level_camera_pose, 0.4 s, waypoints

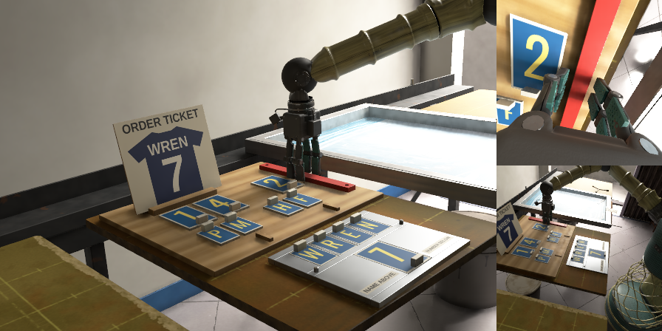R 113 435 1348, 1 100 0, 73 -1 69, 46. Base. Camera 471, -2 30 96, 100 5 0
R528609587501600500573499569046 B500500500

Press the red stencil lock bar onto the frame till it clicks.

R528610587500600500573500569005
